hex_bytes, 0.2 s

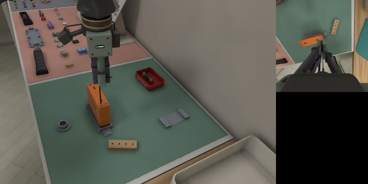R -66 351 436, 3 100 0, 21 -1 -98, 2. Base. Camera 551, 6 66 75, 100 -9 0

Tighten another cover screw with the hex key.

8067E17C282B7DE2B6FFE800800800
